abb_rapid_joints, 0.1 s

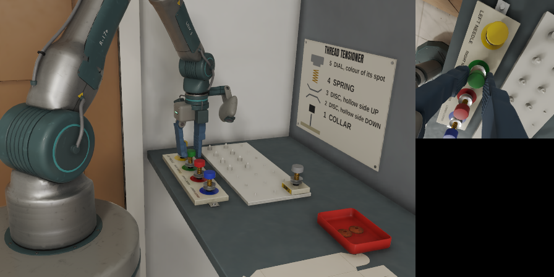R joints 9 32 108 0 39 124, 546 -80 60, 0 0 -100, 74 -68 0, 29. Torso joints 123. Base. Camera -549 -507 517, 89 32 -33, 34 -94 2
MoveAbsJ [8.9,31.9,108.4,0.2,39.2,123.6], vmax, fine, tool0;
g_MoveTo 29.4;
Set_torso [123.5];
Set_base [0.0,0.0,0.0];

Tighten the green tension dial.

MoveAbsJ [9.0,31.5,109.1,-0.3,39.5,151.1], vmax, fine, tool0;
g_MoveTo 0.0;
Set_base [0.2,0.0,0.0];
